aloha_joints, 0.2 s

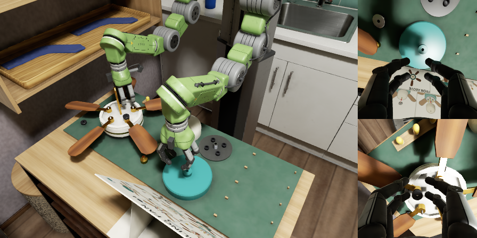R joints -19 3 52 64 106 164 45, 511 -52 110, 0 0 -100, 18 98 0, 32, tips 19 -24 147, 18 24 147, -18 24 147, -18 -24 146. L joints 18 6 61 50 111 158 33, 535 348 139, 0 0 -100, -50 87 0, 31, tips 19 23 146, 18 -24 147, -18 -23 146, -18 24 147. Torso joints 740. Base. Camera 812 760 786, -41 -59 -69, -81 59 -3
[0.320, 0.109, 1.063, 0.867, 1.934, 2.763, 0.569, 0.25, 0.019, 0.023, 0.146, 0.018, -0.024, 0.147, -0.018, -0.023, 0.146, -0.018, 0.024, 0.147, -0.326, 0.046, 0.903, 1.117, 1.846, 2.860, 0.780, 0.26, 0.019, -0.024, 0.147, 0.018, 0.024, 0.147, -0.018, 0.024, 0.147, -0.018, -0.024, 0.146, 0.740, 0.000, 0.000, 0.000]

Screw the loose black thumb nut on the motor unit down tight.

[0.319, 0.108, 1.063, 0.867, 1.934, 2.764, 0.569, 0.25, 0.019, 0.023, 0.146, 0.018, -0.023, 0.147, -0.018, -0.023, 0.146, -0.018, 0.024, 0.146, -0.314, 0.008, 0.973, 1.065, 1.914, 2.788, 0.513, 0.26, 0.019, -0.025, 0.146, 0.018, 0.025, 0.147, -0.018, 0.024, 0.147, -0.018, -0.024, 0.146, 0.740, 0.000, 0.000, 0.000]
